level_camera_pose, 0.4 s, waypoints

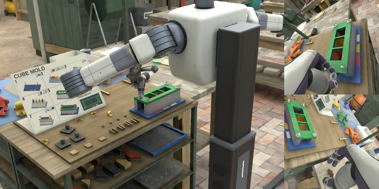R 274 658 1899, 0 100 0, -99 0 10, 35, tips 15 22 125, 24 71 125, 6 72 125, -10 40 66, -22 39 60. L -33 726 1601, 0 100 -1, -21 -1 -98, 7, tips 16 -31 124, 16 -62 125, 7 -44 63, -10 -42 57, -22 -42 51. Base. Camera 861, -2 41 91, 100 4 0
R568664725500600500401500510035t500500500i500500500m500500500r500500500l500500500 L492681650500600499479499402007t500500500i500500500m500500500r500500500l500500500 B500500500

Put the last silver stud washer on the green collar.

L500682654500600500479500402000t501490497i502511497
